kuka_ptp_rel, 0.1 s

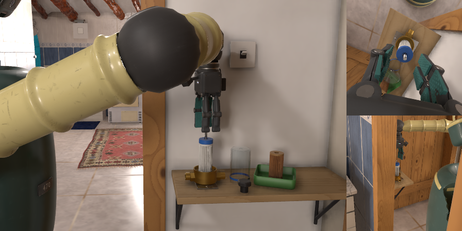R joints 113 6 92 97 114 92 -113, 566 240 997, 0 0 -100, -42 91 -1, 54. Torso joints 442. Camera 665 -703 1194, -20 96 -18, 98 20 0

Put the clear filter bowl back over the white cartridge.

PTP_REL {A1 -0.09, A2 -0.46, A3 -0.11, A4 -1.83, A5 -0.17, A6 0.43, A7 -1.30}
